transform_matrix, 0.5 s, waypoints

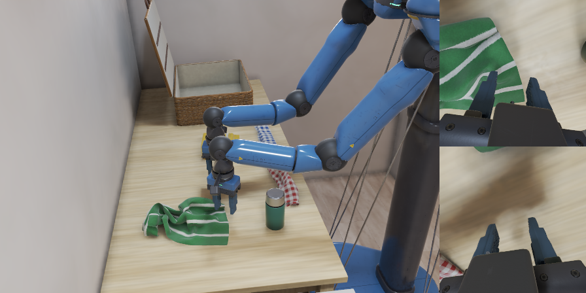R 599 -94 73, 0 0 -100, 98 -22 0, 46. L 592 109 74, 0 -1 -100, -84 54 0, 46. Base. Camera 656 1140 926, -5 -86 -52, -99 9 -6
right matrix: 0.216 0.976 0.000 0.599 0.976 -0.216 -0.002 -0.094 -0.002 0.001 -1.000 0.073; gripper: 0.046
left matrix: -0.541 -0.841 -0.002 0.592 -0.841 0.541 -0.005 0.109 0.005 -0.001 -1.000 0.074; gripper: 0.046
base: 0.000 0.000 0.000

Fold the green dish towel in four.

right matrix: 0.261 0.965 0.000 0.630 0.965 -0.261 -0.001 -0.045 -0.001 0.000 -1.000 0.072
left matrix: -0.802 -0.597 0.001 0.617 -0.597 0.802 -0.004 0.175 0.002 -0.003 -1.000 0.051
